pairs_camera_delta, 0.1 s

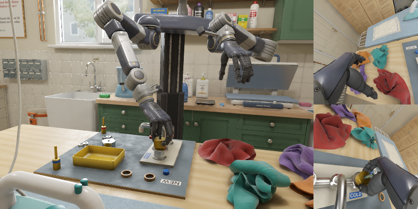R 11 126 768, -2 98 18, 73 14 -67, 37, tips 16 20 124, 23 73 125, 6 72 125, -10 41 58, -21 41 52. L 266 -95 779, -3 98 19, -28 -19 94, 96, tips 15 12 123, 21 -106 124, 4 -106 125, -13 -107 122, -28 -104 102. Base. Camera 352, 3 -98 -18

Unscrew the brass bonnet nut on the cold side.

R: position x=+0 y=+0 z=+0 rotation rx=+0.5 ry=-9.6 rz=-1.8 grip=-15 thumb thumb_x=+0 thumb_y=+17 thumb_z=-4 index index_x=-1 index_y=-7 index_z=-1 middle middle_x=+0 middle_y=-6 middle_z=-2 ring ring_x=+0 ring_y=+0 ring_z=+0 little little_x=+0 little_y=+0 little_z=-1 | L: position x=-1 y=+0 z=+0 | base forward=+0 left=+0 turn_left=+0.0
